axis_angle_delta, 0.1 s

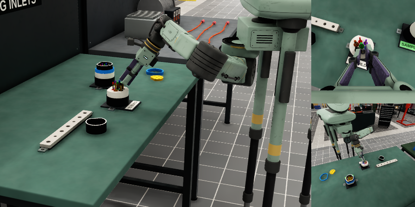R 631 -41 948, 58 -1 -81, -1 -100 1, 13. Base. Camera 546 1578 1460, -1 -94 -35, -100 1 2

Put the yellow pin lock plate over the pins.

position: -0.3 -0.7 1.3; rotation: 0.14 0.56 -0.82 2.4; gripper: 5.3
